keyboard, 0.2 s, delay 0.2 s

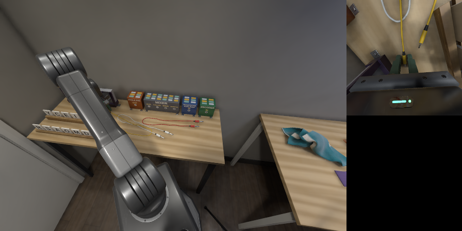R -448 705 667, 8 99 12, -50 14 -85, 17. Camera 721, 0 75 66, 100 0 0

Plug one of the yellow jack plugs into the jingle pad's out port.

> x17
